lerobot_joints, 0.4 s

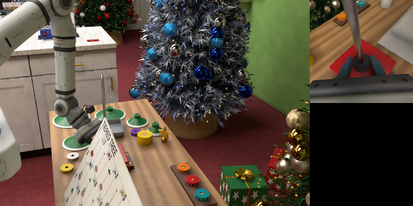R joints -27 60 127 -101 51 10, 470 14 791, 40 -65 -64, -86 -52 -1, 44. Torso joints 572. Camera 83 -911 1429, 49 77 -41, 84 -54 0
{"j1.pos": -26.5, "j2.pos": 60.5, "j3.pos": 126.6, "j4.pos": -100.8, "j5.pos": 51.0, "j6.pos": 9.6, "grip.pos": 40, "t1.pos": 572.4}

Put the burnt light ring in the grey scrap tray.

{"j1.pos": -26.5, "j2.pos": 48.8, "j3.pos": 132.0, "j4.pos": -95.5, "j5.pos": 50.0, "j6.pos": 1.4, "grip.pos": 31, "t1.pos": 572.5}
